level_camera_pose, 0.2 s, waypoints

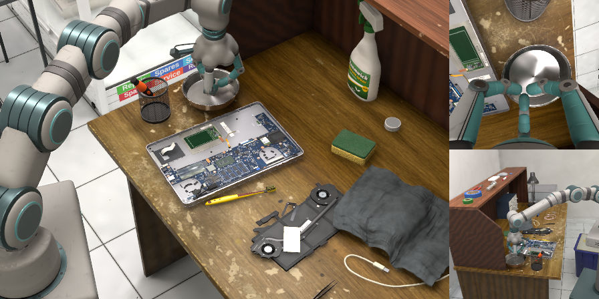R -59 1302 1510, -1 100 3, 25 -2 97, 10, tips 0 -15 161, 13 8 161, -13 7 161. Camera 1361, -2 71 70, 100 3 0
R485825628499600503525498597010t500500500i500500500m500500500

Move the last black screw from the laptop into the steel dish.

R488826624498600504512496599010t500501500i500500501m501500500
